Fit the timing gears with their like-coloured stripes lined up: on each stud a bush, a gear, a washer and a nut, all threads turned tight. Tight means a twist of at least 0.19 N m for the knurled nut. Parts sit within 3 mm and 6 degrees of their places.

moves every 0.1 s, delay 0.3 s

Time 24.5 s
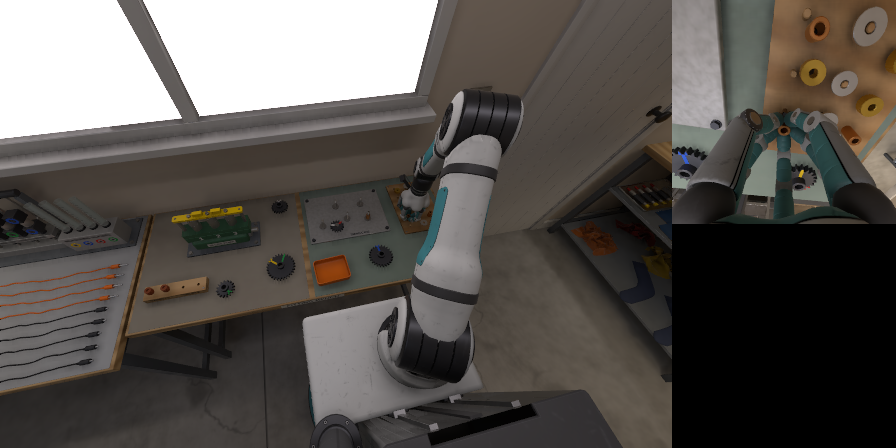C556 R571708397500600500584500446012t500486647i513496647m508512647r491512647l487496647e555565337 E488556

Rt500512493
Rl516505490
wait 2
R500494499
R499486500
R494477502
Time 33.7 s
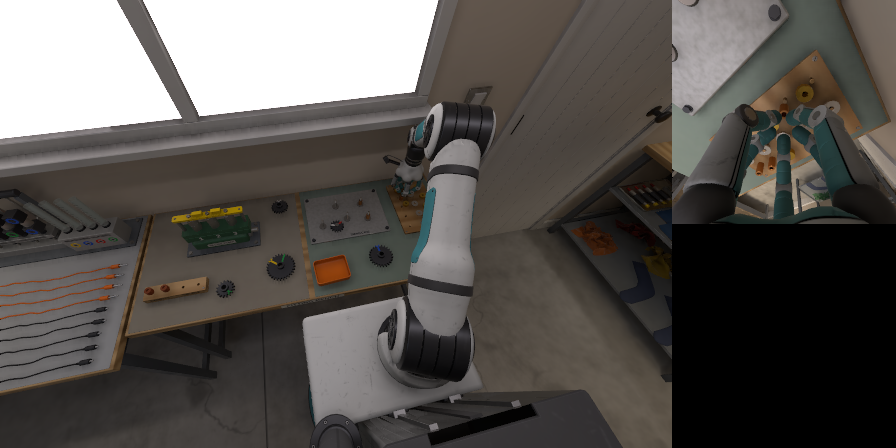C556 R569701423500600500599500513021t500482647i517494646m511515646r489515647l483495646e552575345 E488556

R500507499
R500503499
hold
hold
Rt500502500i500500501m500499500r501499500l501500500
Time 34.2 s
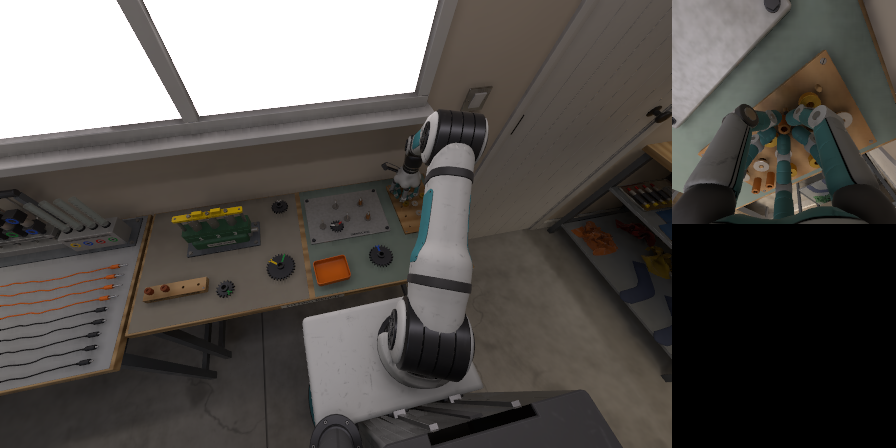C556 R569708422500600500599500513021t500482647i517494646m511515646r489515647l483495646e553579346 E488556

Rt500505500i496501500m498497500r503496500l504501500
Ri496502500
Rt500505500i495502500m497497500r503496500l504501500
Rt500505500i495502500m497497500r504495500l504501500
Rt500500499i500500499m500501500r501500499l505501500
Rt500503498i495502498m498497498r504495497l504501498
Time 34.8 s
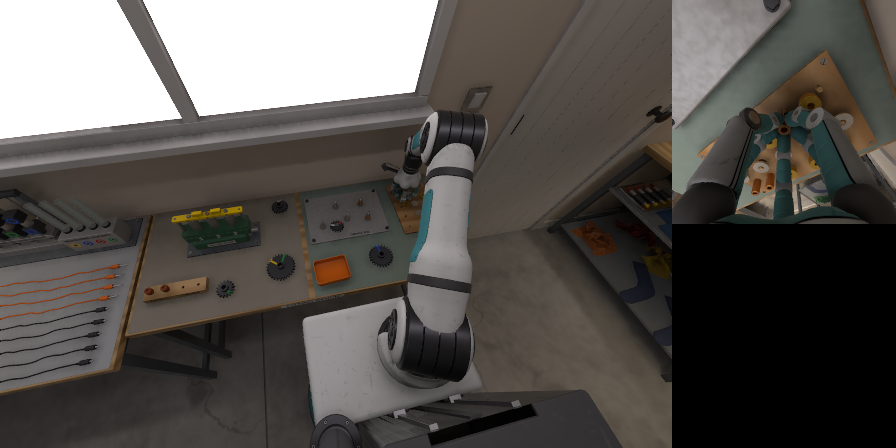C556 R569708423500600500599500513014t500486647i514495647m510513646r491512647l486495647e553579346 E488556

Rt500508495i489504493m493491493r508489492l510503493
Rt500513493i482506489m489485489r511484488l515505489
Rt500513493i481506488m489485489r512484488l516506489
hold
hold
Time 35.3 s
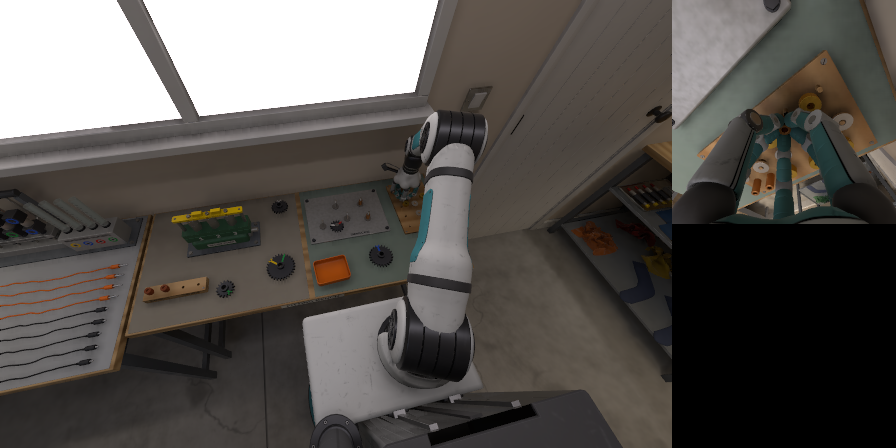C556 R569708423500600500599500513011t500488646i513496647m509512646r492511647l488496646e553579346 E488556

R500492499t500512493l515505490
R499484498
R493474496
R485469492
R473472487
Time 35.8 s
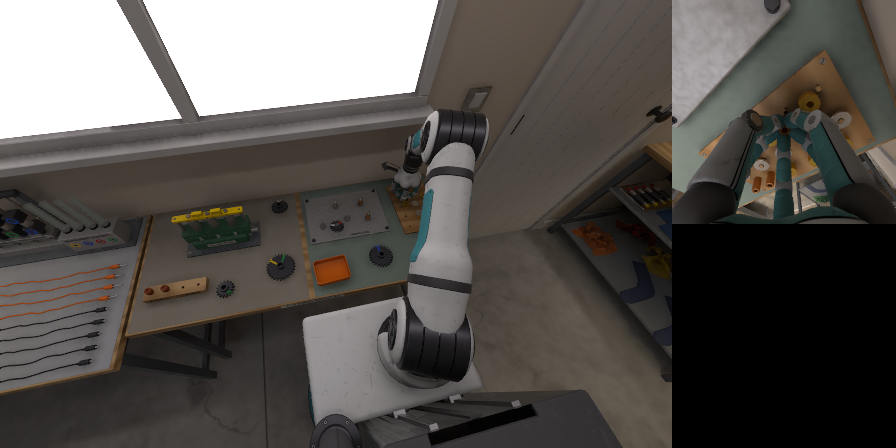C557 R568705422500600500599500513011t500488646i513496646m509511646r492511647l488496646e552577345 E488556

R462480483
R455489480
R451496478
R450499478
R451499478
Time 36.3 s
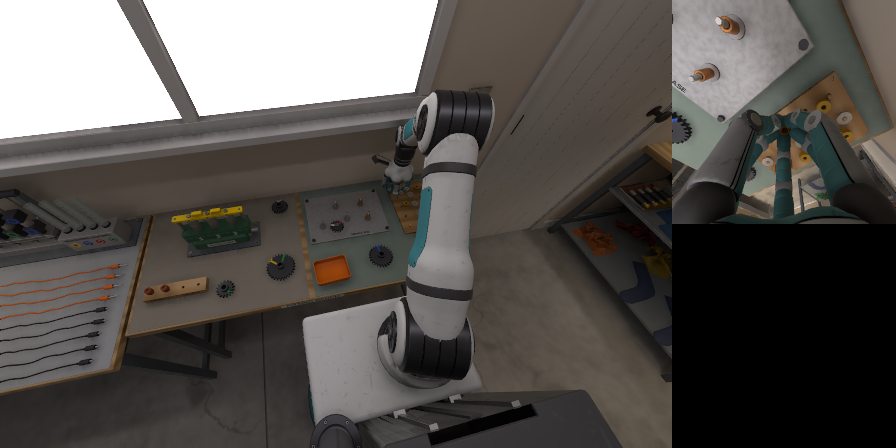C556 R552693416501600500599499513011t500488646i513496646m509511646r492511647l488496646e544564338 E488556

R451499477500500501500
R451499477
R454500479
R460503482
R472504487
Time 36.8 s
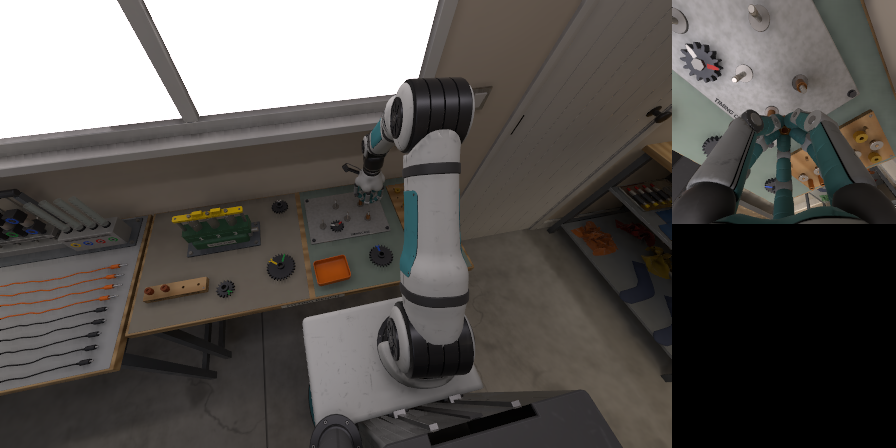C556 R524693404500600500599500513011t500488646i513496646m509511646r492511647l488496646e531557333 E488556

R485505492
R495503497
hold
R501499499
hold
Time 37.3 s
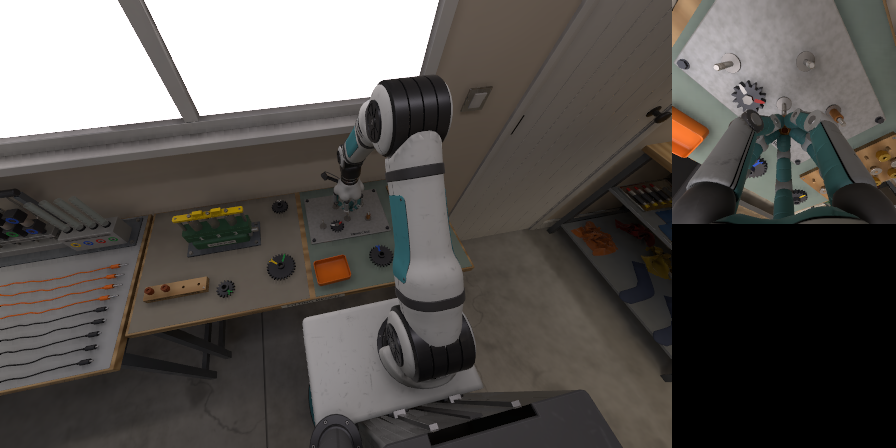C556 R510695398500600500599500513011t500488646i513496646m509511646r492511647l488496646e524557331 E488556

hold
hold
R502499500
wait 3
R502500499
R502502499m488487490r513485488l514505491
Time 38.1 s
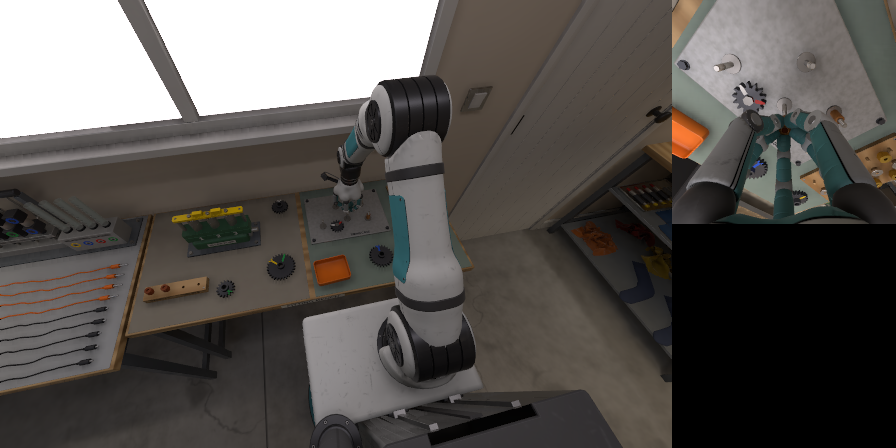C556 R510695398500600500599500513011t500488646i513496646m509511646r492511647l488496646e524557331 E488556

R501504499
R501504499
R501504499
R501504499
R501504499
R501504500
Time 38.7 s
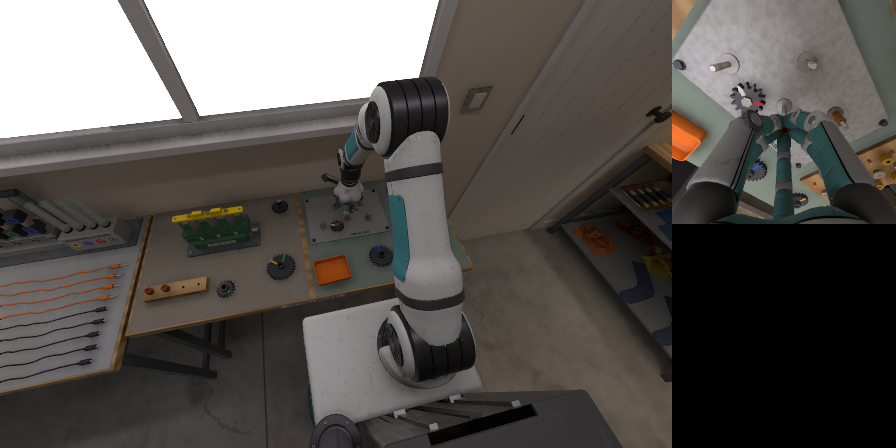C556 R511697398500600500599500513011t500488646i512496646m509512646r492511647l488496646e524557332 E488556

R501504500
R501504499
R501504499
R501504499
R501504499
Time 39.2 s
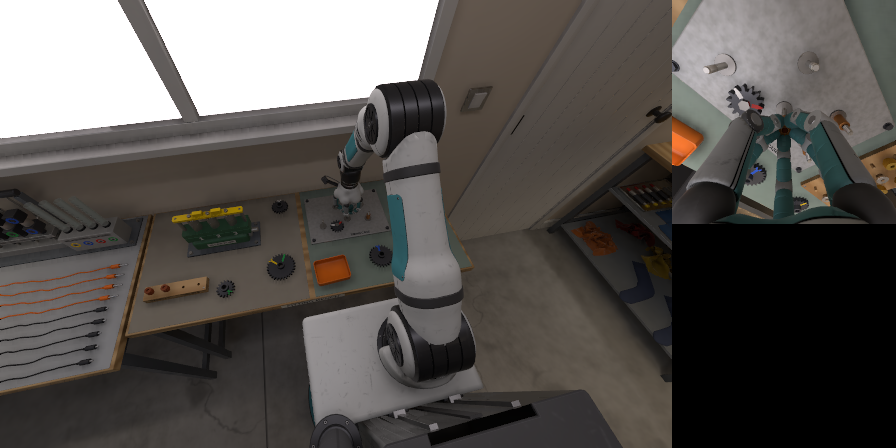C556 R511700398500600500599500513011t500488646i512496646m508512646r492511647l488496646e524559334 E488556

R501504499
R501504499
R501504499
R501504499t501512493i482507488m489486490l514506491
R501504499
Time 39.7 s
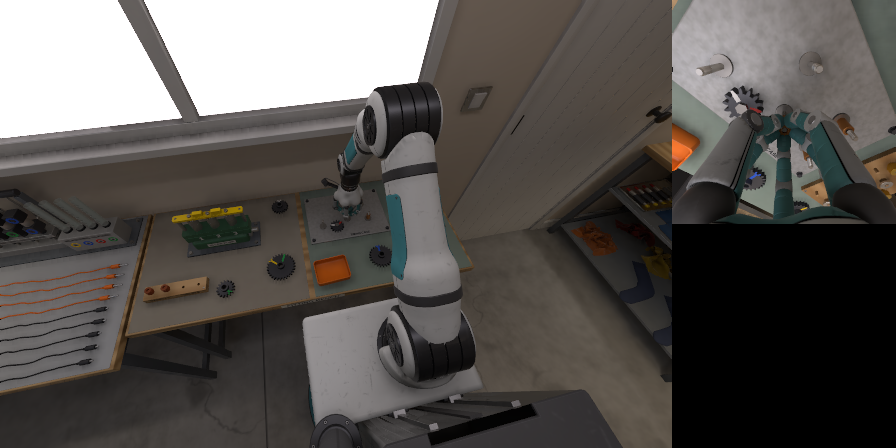C556 R511703398500600500599500513011t500488646i512496646m508512646r492511647l488496646e523561335 E488556

R501504499
R501504500
R501504500
R501504499
R501503499
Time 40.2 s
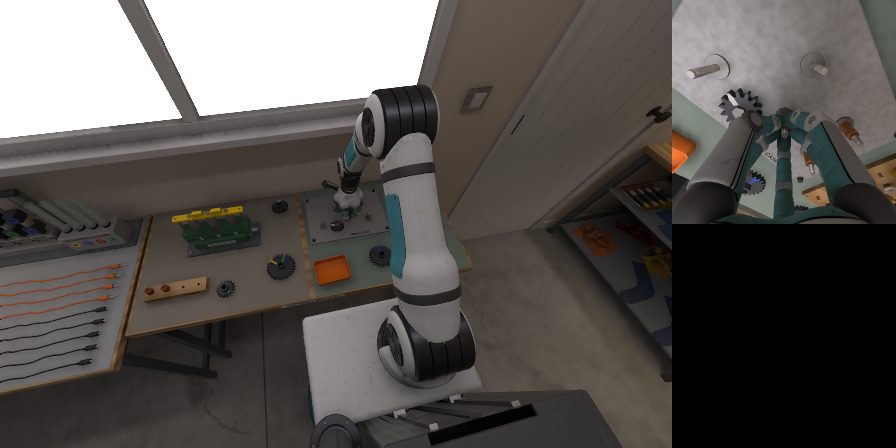C556 R511706398500600500599500513011t500488646i513496646m509511646r492511647l488496646e523563337 E488556

hold
hold
Rt500506497i490503495m494493495r507492495l507503496
Rt500499500i499500500m500499500r500499500l501500500
Ri501500500m500501500r500501500l499500500
Rm500501500
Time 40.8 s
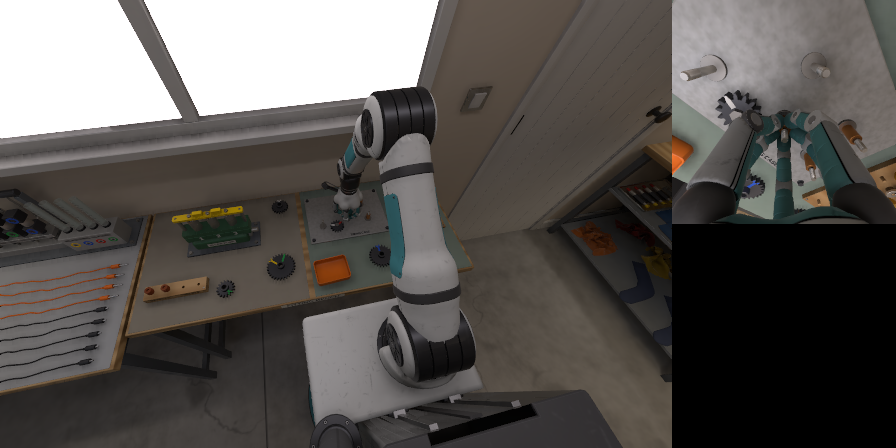C556 R510707398500600500599500513011t500488646i513496646m509511646r492511647l488496646e523564337 E488556

Rt500500499i501500499m500501499r500501499l499500499
Rt500499499m501501499
Rt500495500i505499500m503504500r497504500l495498500
Rt500492500i506498500m504505500r496505499l494498500
Rt500495501m503504501r497504500l495498501
Ri502499500m501501500r499502500
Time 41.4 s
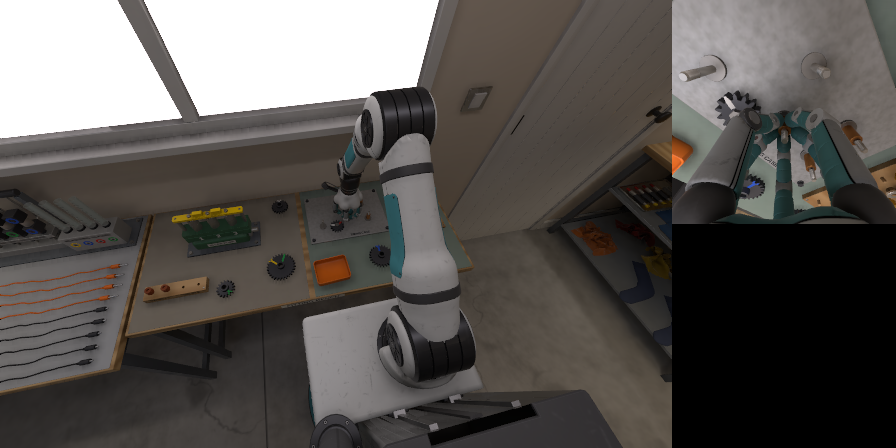C556 R510708398500600500599500513016t500486646i515495646m510514646r490513647l486496646e523564337 E488556

R501496499m499499500
R501490499m499499500
R501482499r500499500
R502474500
R508473500500502500500
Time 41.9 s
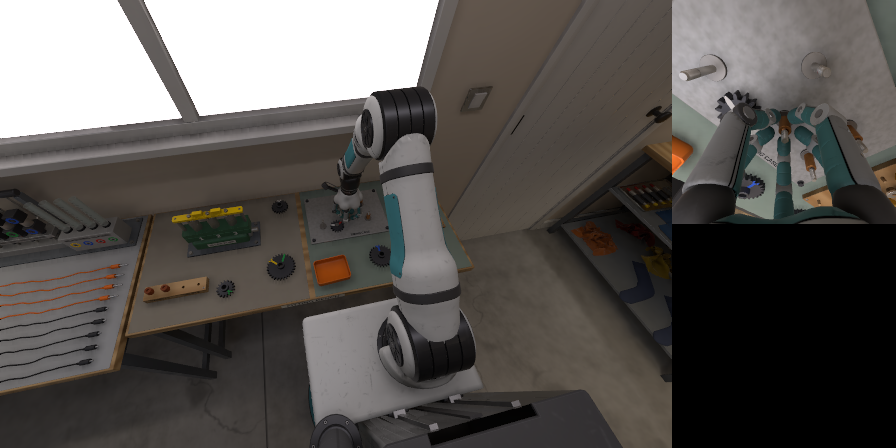C556 R511707398500600500599500513026t500480647i520494646m513517646r488517647l481494646e523563336 E488556

R519478500500503500500
R532485501500504500500
R543491501500505500500
R549495501500506500500
R551498502500506500500
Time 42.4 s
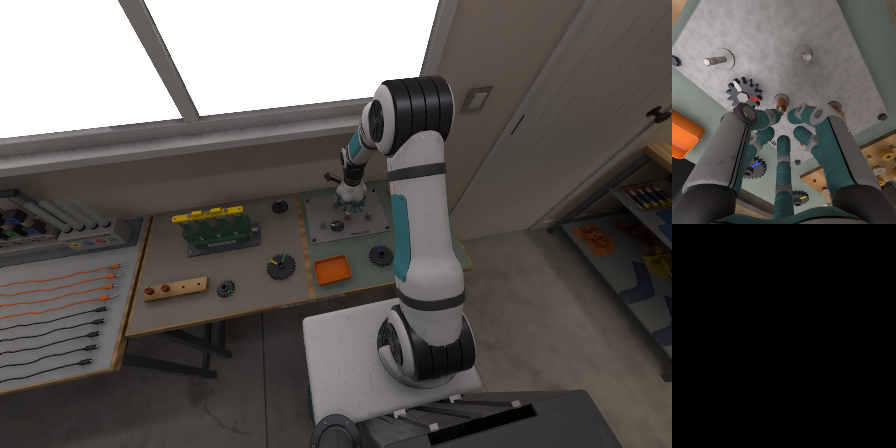C556 R516695398500600500600500510025t500480647i520494646m512517646r488516647l480494646e528555331 E488556

R551499502500505500500
R550499502500505500500
R550499502500506499500
R550500501500506499500
R550500501500506499500
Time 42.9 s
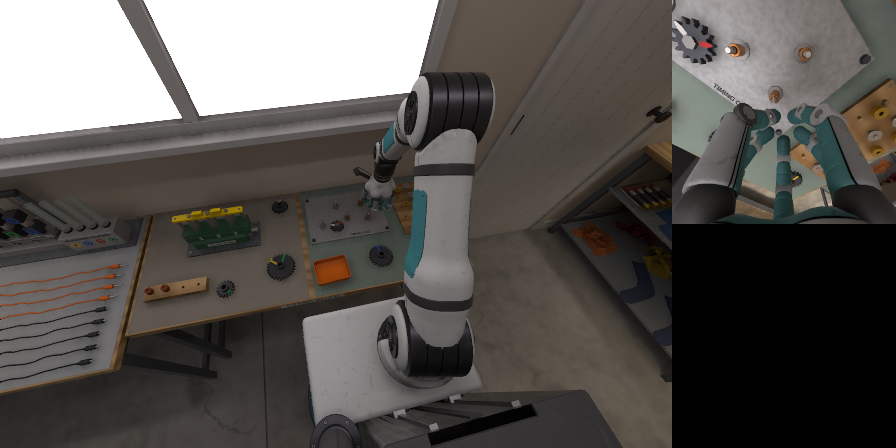C556 R543693399499600500600501499025t500480647i520494646m512517646r488516647l480494646e541555331 E488556

R550499502500506500500
R550499501500506500500
R550499501500506499500
R547500501500505499500
R542501502500504500500
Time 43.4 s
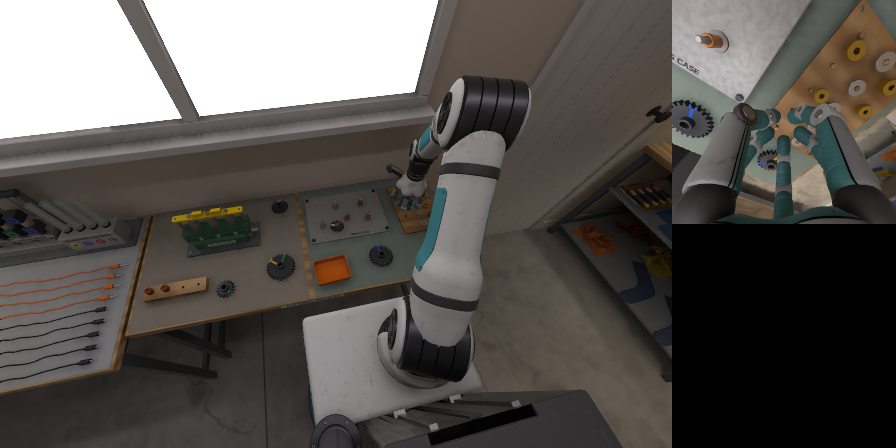C556 R571693400499600500599501487025t500480647i520494646m512517646r488516647l480494646e554558331 E488556

R533503501500504500500
R521504500500503499500
R510503499
hold
R500499499
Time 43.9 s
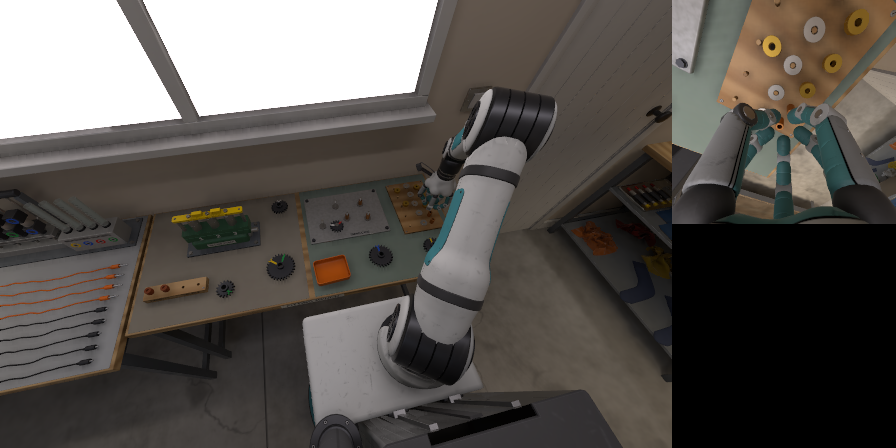C556 R593694401499600500598501478025t500480647i520494646m512517646r488516647l480494646e564563332 E488556

hold
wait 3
R498499499
hold
hold
hold
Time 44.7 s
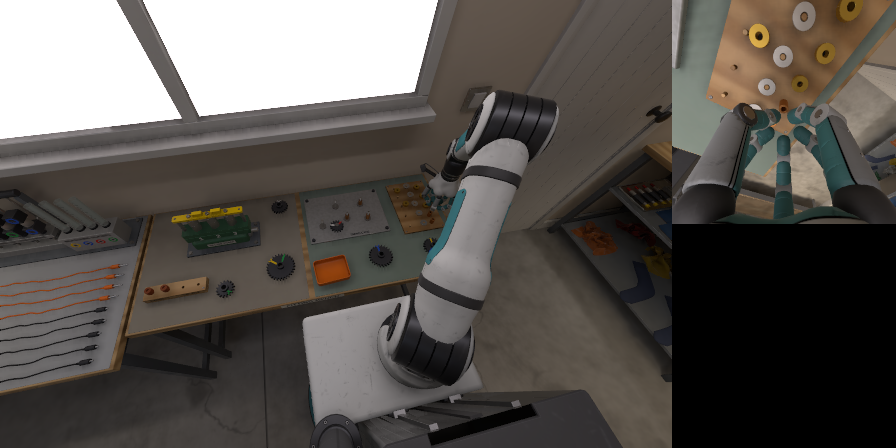C556 R594695401500600500598500478025t500480647i520494646m512517646r488516647l480494646e564563332 E488556

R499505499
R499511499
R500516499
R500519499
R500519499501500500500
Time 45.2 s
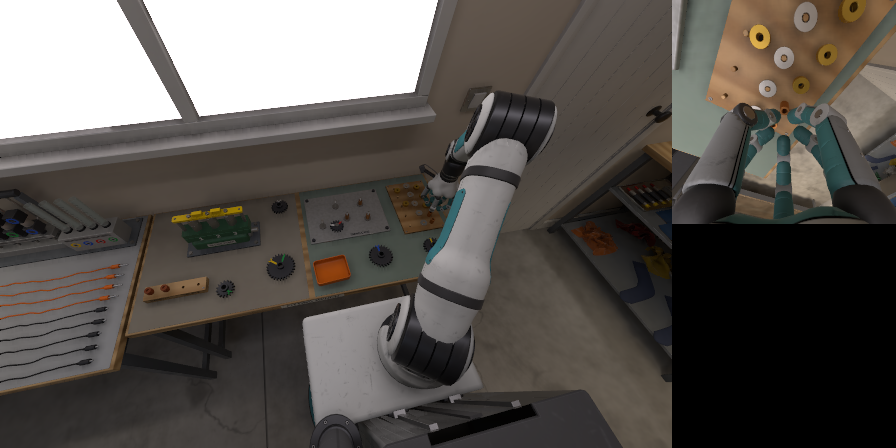C556 R594698401500600500598500478025t500480647i520494646m512517646r488516647l480494646e565565334 E488556

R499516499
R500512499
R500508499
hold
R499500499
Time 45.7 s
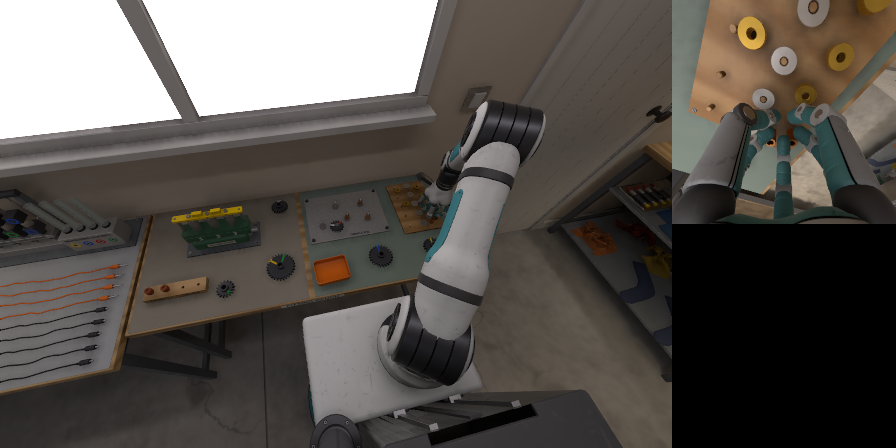C556 R594707401500600500598500478025t500480647i520494646m512517646r488516647l480494646e566570337 E488556

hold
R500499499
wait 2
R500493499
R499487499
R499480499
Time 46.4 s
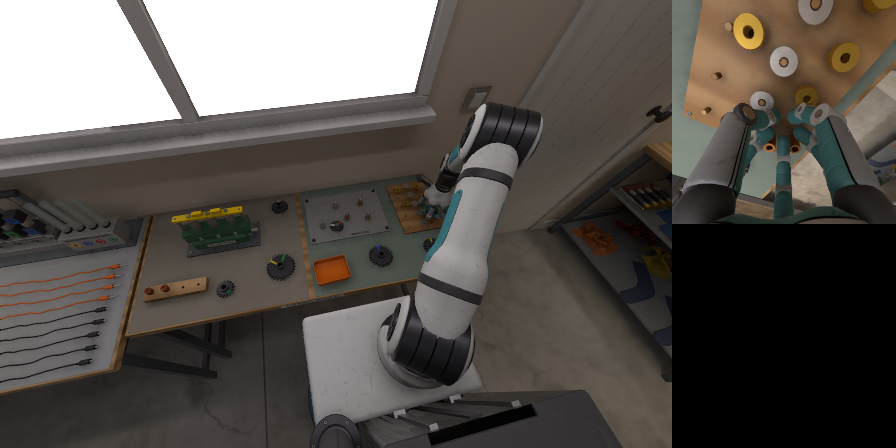C556 R594709401500600500598500478025t500480647i520494646m512517646r488516647l480494646e566571337 E488556

R500475499
R500474499
R500478499
R500487499
hold
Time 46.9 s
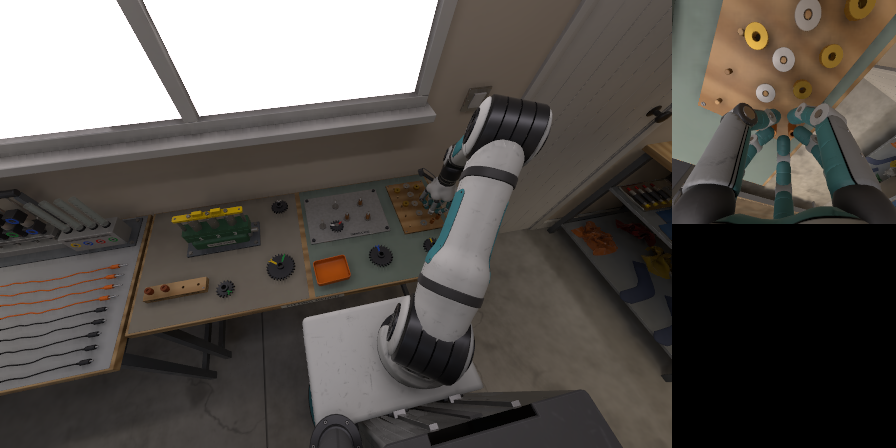C556 R594698401500600500598500478025t500480647i520494646m512517646r488516647l480494646e565564333 E488556

hold
R503499498500497500500
R507499496500493500500
R513499493500491500500
R516500492500490500500
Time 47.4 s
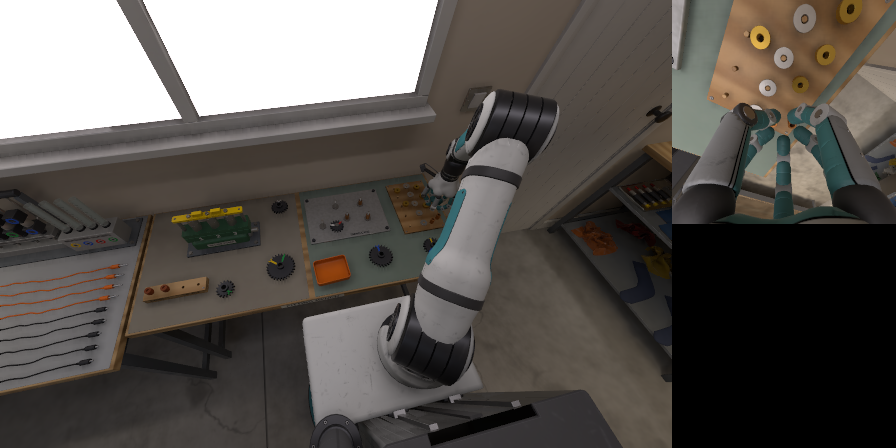C556 R595695401500600500598500480025t500480647i520494646m512517646r488516647l480494646e564563332 E488556

R514500493500490500500
R509500495500492500500
R504499497500495500500
hold
hold
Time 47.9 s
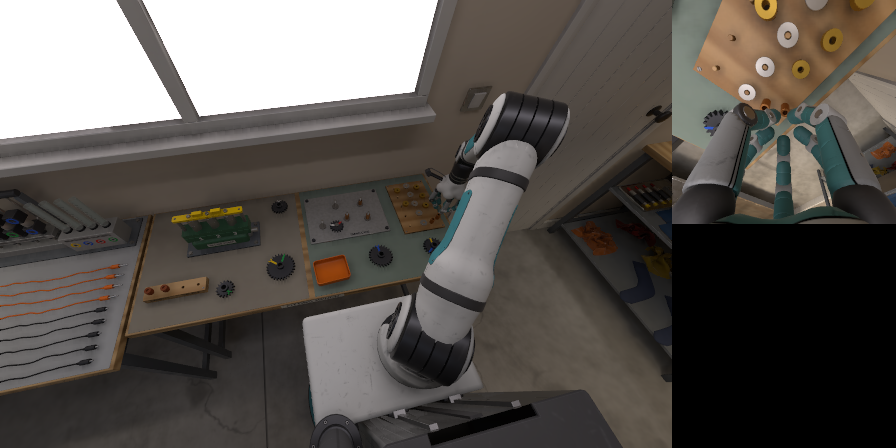C556 R601695398500600500600500497025t500480647i520494646m512517646r488516647l480494646e568563331 E488556

hold
R499505499
R499511499
R500516499
R500519499
R500519499
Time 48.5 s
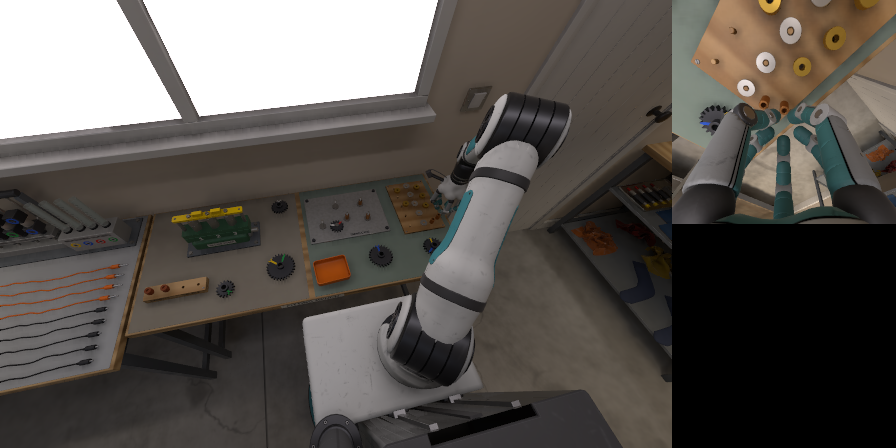C556 R602697398500600500600500499025t500480647i520494646m512517646r488516647l480494646e568565332 E488556

R499516499
R499512499
R500507499
R500503499
hold
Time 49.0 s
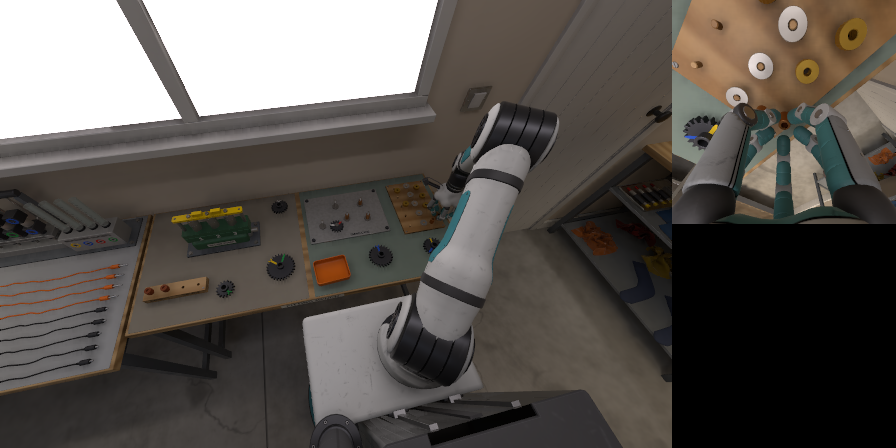C556 R601707398500600500600500499025t500480647i520494646m512517646r488516647l480494646e570570335 E488556

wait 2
Rt500504500i497501500m498498500r503498500l503501500
Rt500506500i496501500m497497500r503496500l504502500
Ri496501500m497496500r503496500l505502500
Rt500506500i495501500m497496500r503496500l505502500
Rt500506500i496501500m497496500r503496500l505501500
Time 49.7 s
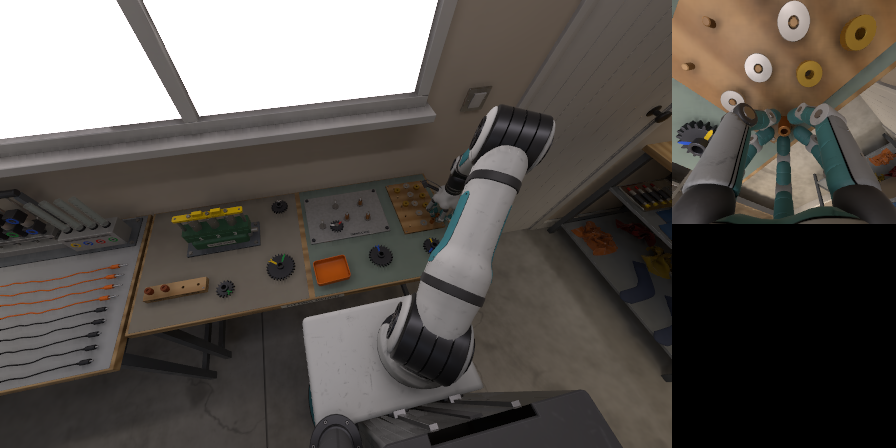C556 R602709398500600500600500499022t500482647i519494646m511516646r489516647l481494647e570571336 E488556

Rt500501500i495502500m497496500r501499500l505501500
Rt500500499i495502500m500500499l501500500
Rt500507496i494502496m496494496r505493495l507502496
Rt500513493i488504491m492488491r509487491l514505491
Rt500516491i483506487m489484488r513482487l519506487
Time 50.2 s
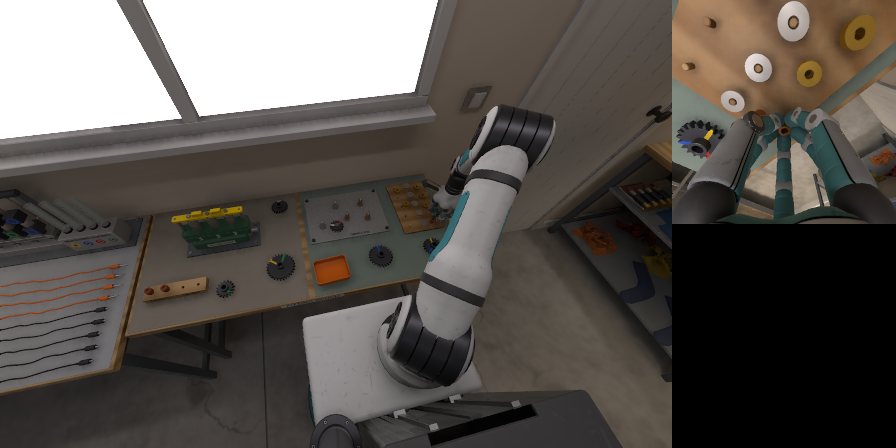C556 R602708398500600500600500499014t500486648i514495647m509513648r491513648l486496648e570571336 E488556

Rt500514492i483505489
Ri484505490m488485489
Rr512484488l517505489
hold
hold
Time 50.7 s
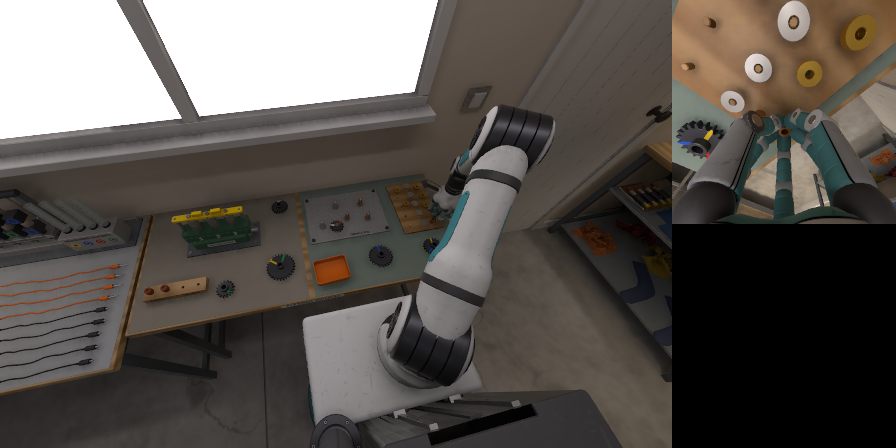C556 R602709398500600500600500499011t500489647i512496646m509511646r492512647l488497646e570571336 E488556

R499493499
R498485499
R494476500
R487470501
R474472502
R464478504
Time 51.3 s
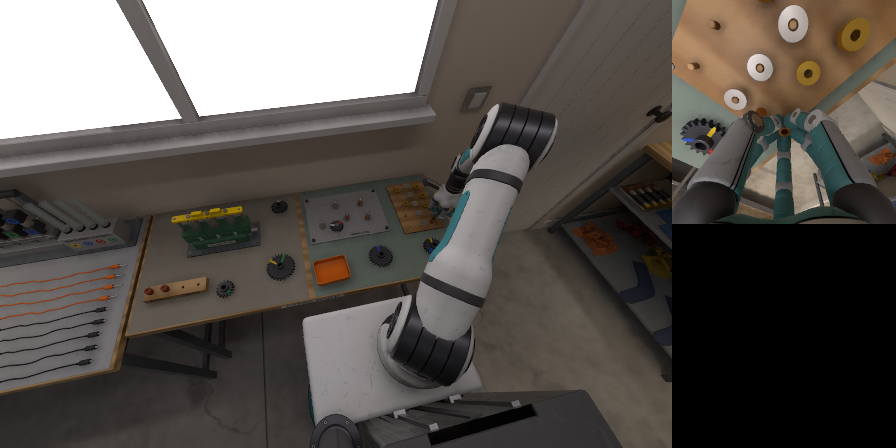C556 R601704398500600500600500499011t500489647i512496646m509511646r492512647l488497646e569567334 E488556

R455488505
R450495506
R449498506m487486489
R449499506
R449499506
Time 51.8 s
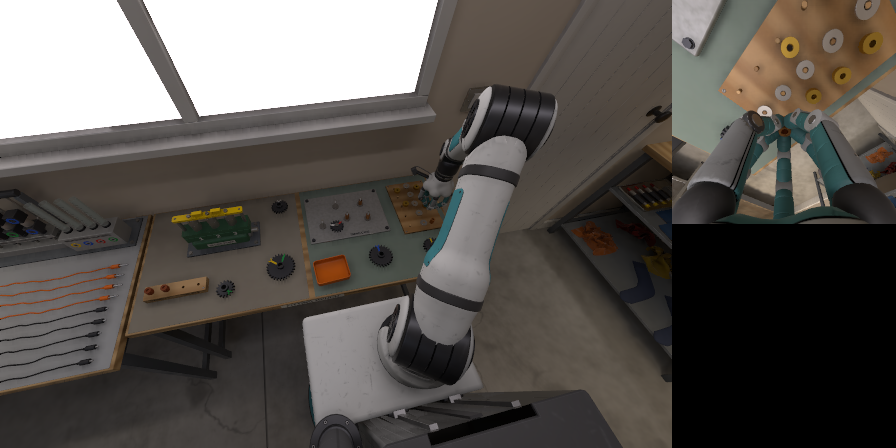C556 R583694401500600500600500499011t500489647i512496646m509511646r492512647l488497646e557559332 E488556

R449499506
R450499506
R450499506
R449499506
R449499506
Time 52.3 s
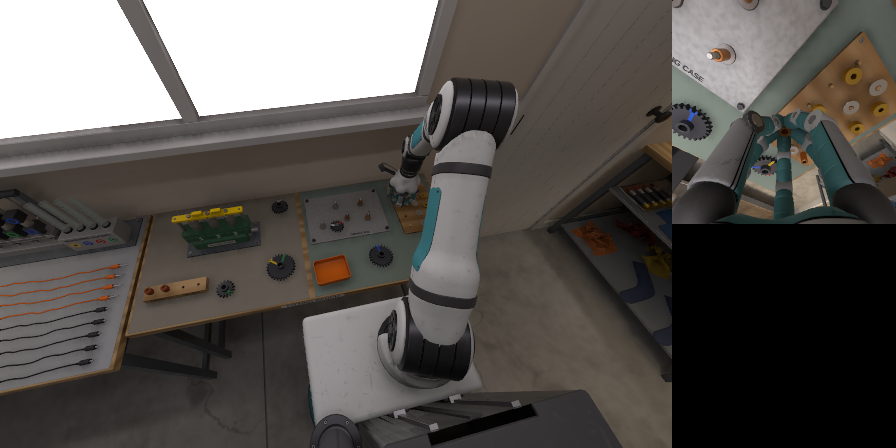C556 R554693405500600500600500499011t500489647i512496646m508512646r492512647l488496646e544558334 E488556

R450499506
R450499506
R450499506503500501500
R451499506505500501500
R454500505504500501500
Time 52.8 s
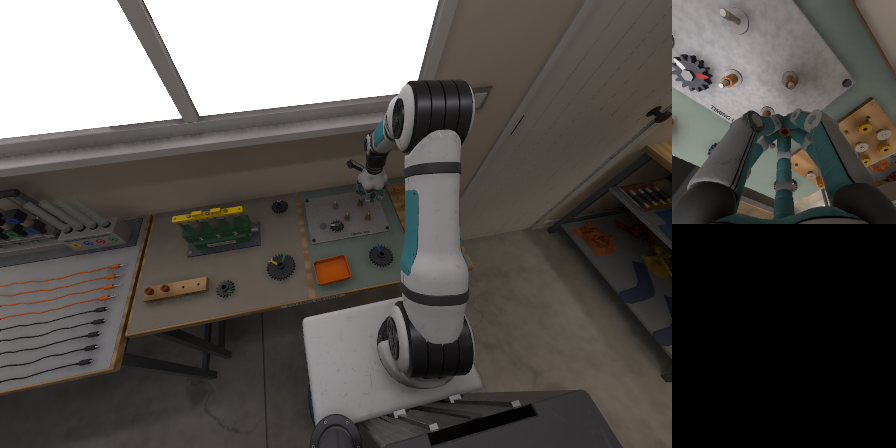C556 R526693409500600500600500499011t500489647i512496646m508512646r492512647l488496646e530560336 E488556

R460502505502500501500
R473505503t500513493i485506490m486486489r512483488
R485505502
R495502500
hold
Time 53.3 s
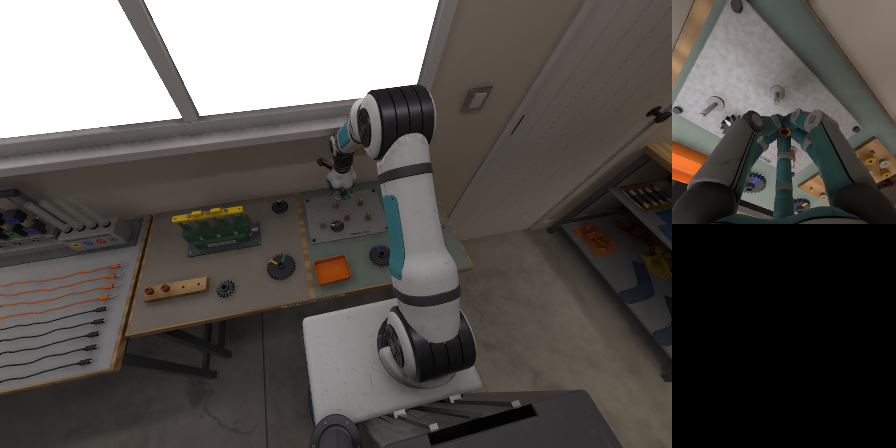C556 R501694413500600505600500499011t500489647i512496646m508512646r492512647l488496646e520564336 E488556

R501499499501500501500
hold
hold
hold
hold
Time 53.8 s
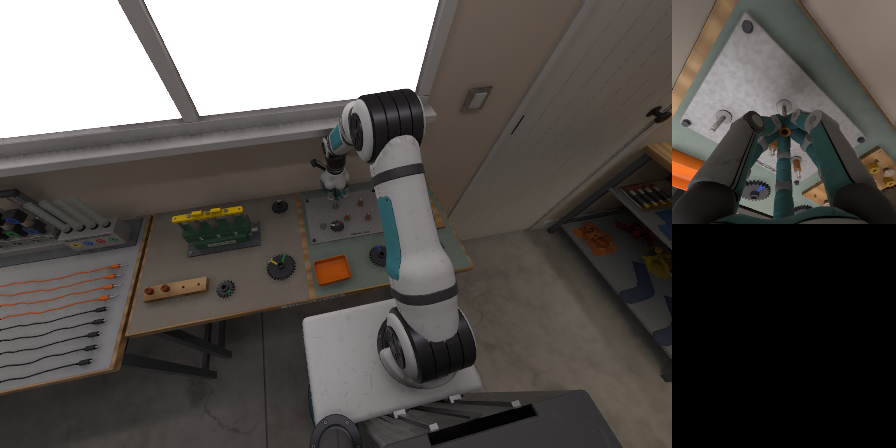C556 R498696413499600506600501499011t500489647i512496646m508512647r491511647l488496646e519564337 E488556

R503499500
hold
hold
R501498499
hold
Ri485505491m486486488r513484487l517506489
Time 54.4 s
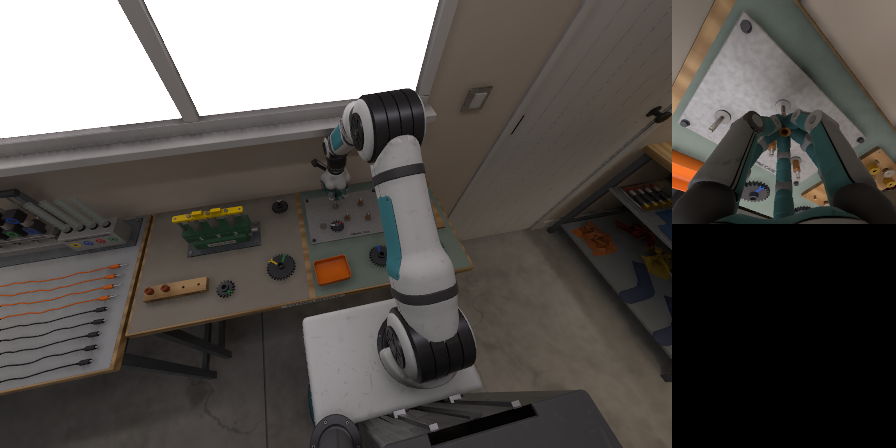C556 R499696413499600506600501499011t500489647i512496646m508512647r491511647l488496646e519564337 E488556

R501501499
R501503499
R501504499
R501504499
R501504499499500500500
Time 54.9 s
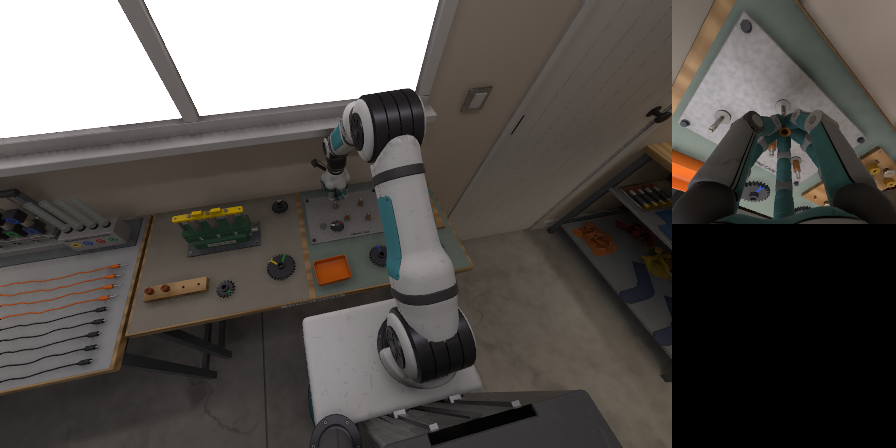C556 R499696413499600506600501499011t500489647i512496646m508512647r492512647l488496646e519565337 E488556

R501504500
R501505500
R501505499
R501504499500500500500
R501504500499500500500
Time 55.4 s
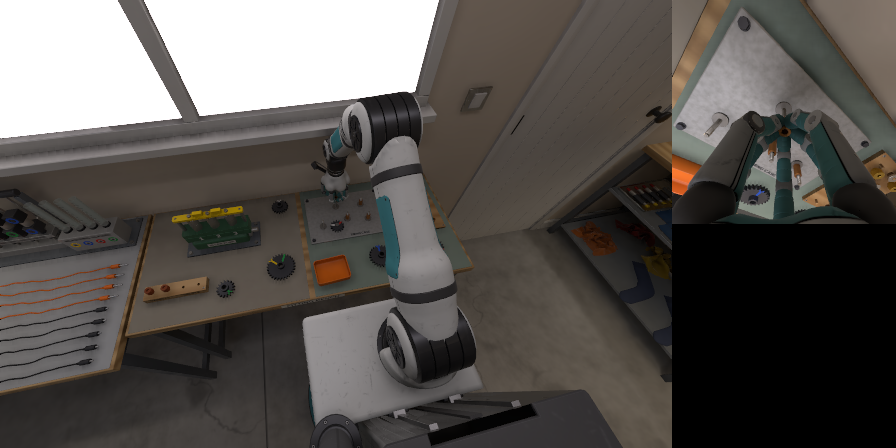C556 R499699413499600505600501499011t500489647i512496646m508512647r492512647l488497646e519567339 E488556

R501504500
R501505500499500500500
R501505500499500500500r513483487l516507489
R501504500499500500500
R501504500499500500500
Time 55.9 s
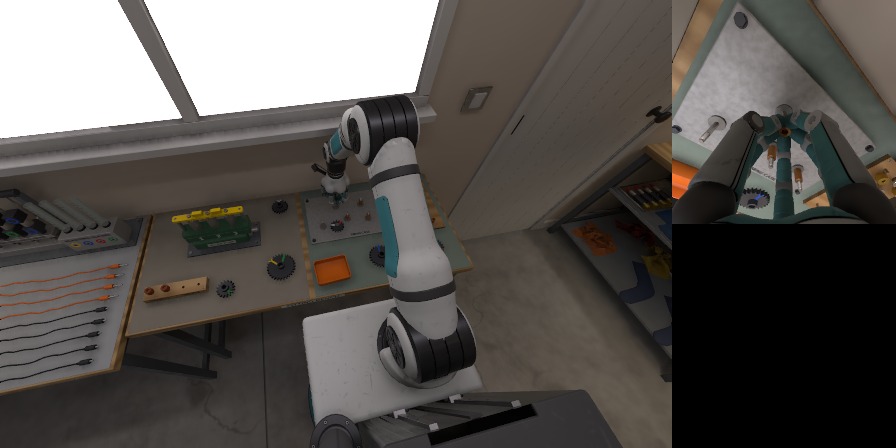C556 R499703414499600503600501499011t500489647i512496646m508512647r492512647l488497646e518569340 E488556

R501505500498500500500
R501505500
R501504500
R501504499500500500500
R501504499
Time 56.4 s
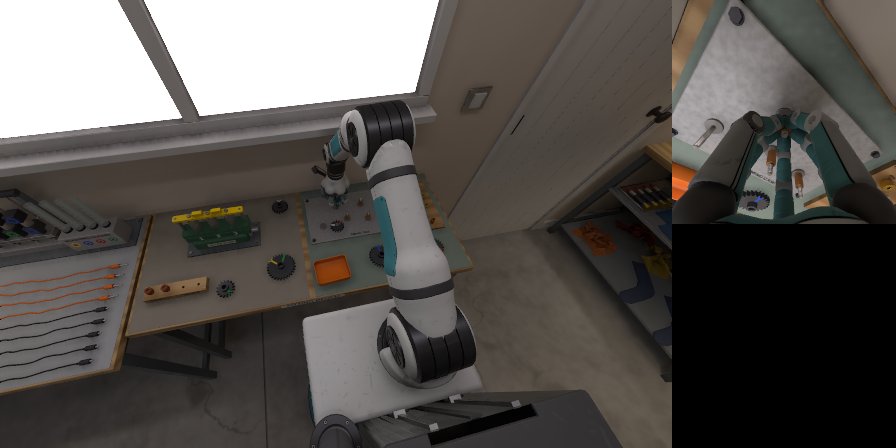C556 R499706414500600500600500499011t500489647i512496646m508512647r492512647l488497646e518572342 E488556

R501503499
R501501499
hold
hold
Rt500506497i492502496m493492494r507491494l509503495
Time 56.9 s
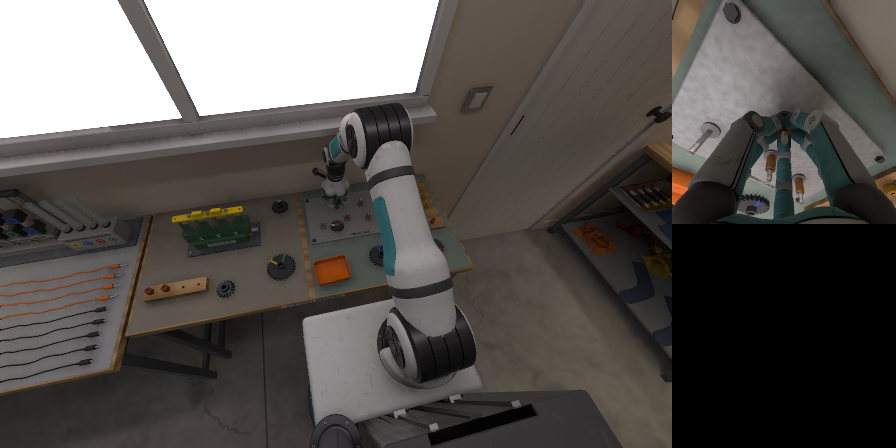C556 R499708414500600500600500499011t500489647i512496646m508512647r492512647l488497646e518574343 E488556

Rt500500501i499500500m500499500r500499500l501500500
Rt500499500i501500500m500501500r500501500l499500500
Rm500501500r500501500
Rt500500499i501500499r500500499l499500499
Rt500499499m500501499r499501499
Rt500495499i505498499m503504499r497504499l495499499
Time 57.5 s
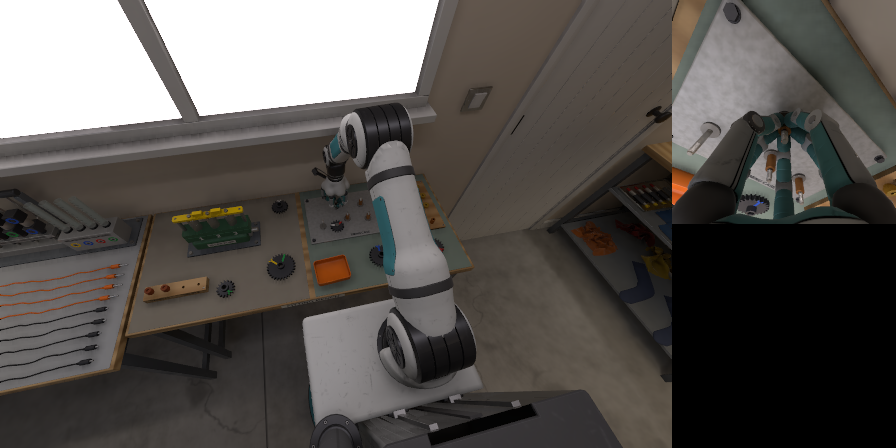C556 R499708414500600500600500499014t500487648i514496647m509513647r491513648l486496647e518574343 E488556

Rt500491499i507498500m504506499r496505499l493498500
Rt500493500i506498501m504504500r497504500l495498501
Rt500497500i503499501m502501500r499501500
R501495500502500500500i500500501m500499501
R501489499505500501500
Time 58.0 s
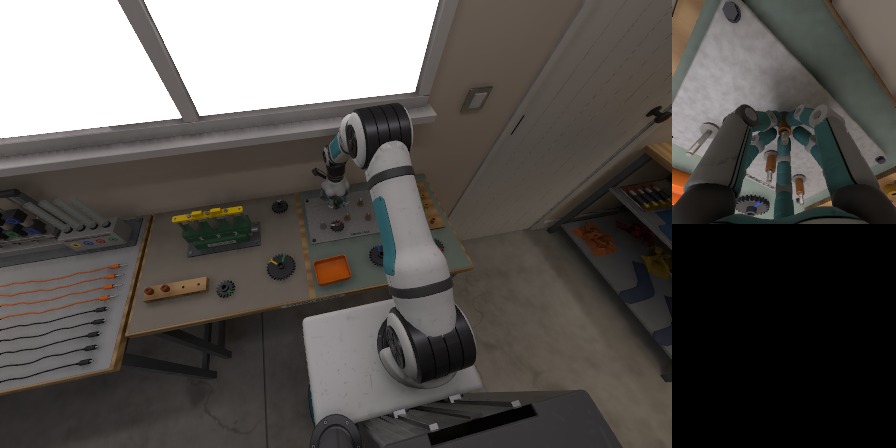C556 R499708414500600500600500499026t500479646i519494646m512518646r487517646l481495646e518574343 E488556

R501482498505500501500l501500500
R502473499
R509472498500501500500
R521478495499503500500
R533485493498504500500
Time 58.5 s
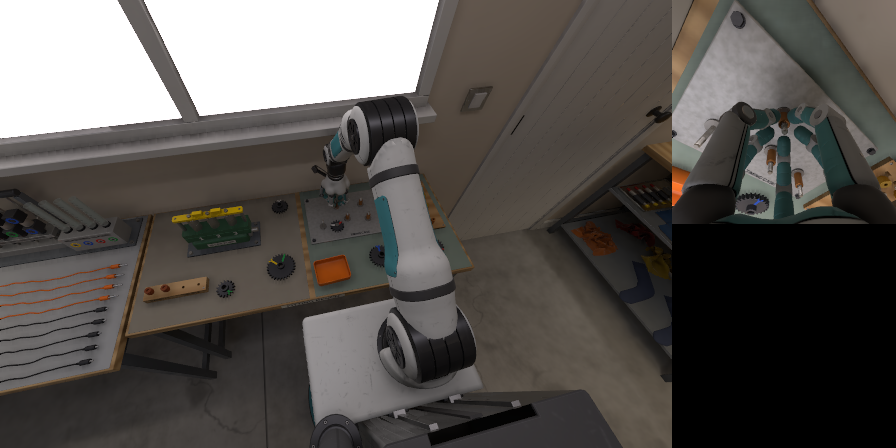C556 R499700414499600506600501499026t500479646i520494647m513517647r488517646l480494647e519567339 E488556

R544491491496505499500
R550496490495506499500
R551499489497507500500
R551499489499507500500
R551498489500506500500
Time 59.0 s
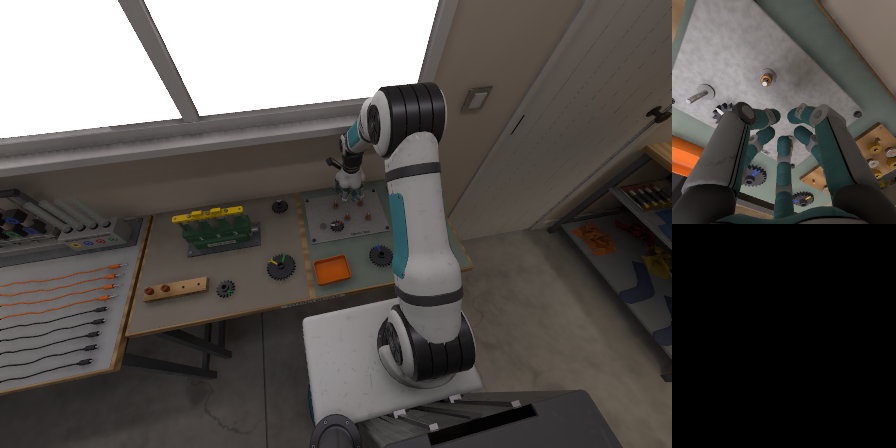C556 R518693410500600501600500490026t500479646i519494647m512517647r488517646l481494647e528560336 E488556

R551499489500506500500
R551499489500506499500
R551500489500506499500
R550500488500506500500
R550499489500506500500
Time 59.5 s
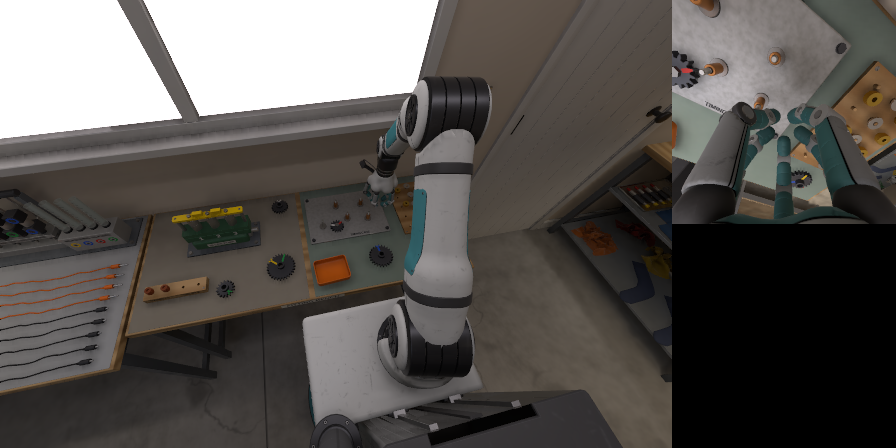C556 R546693404500600500598500478026t500479646i519494647m512517647r488517646l481494647e541557333 E488556

R551498489500507499500
R550499489500507499500
R550500489500506499500
R548500489500505500500
R544501490500505500500
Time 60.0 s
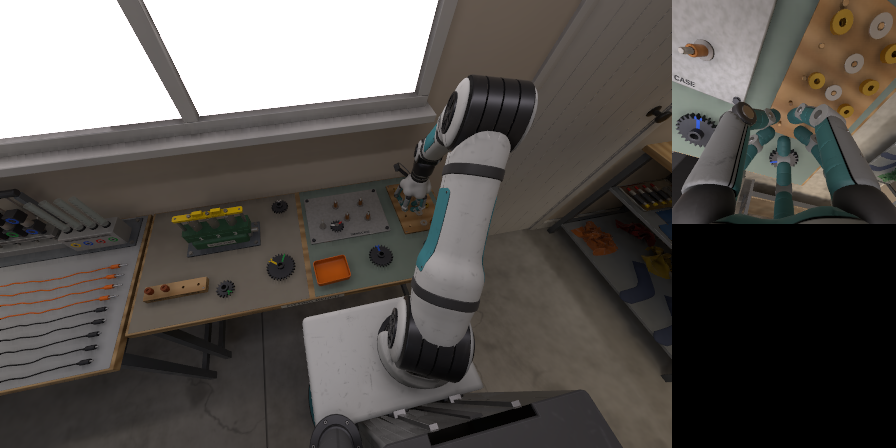C556 R574693397500600500594500466026t500479646i519494647m512517647r488517646l481494647e554556330 E488556

R534503492500504499500
R521504494500502499500
R510503497
R503501499500501500500
hold
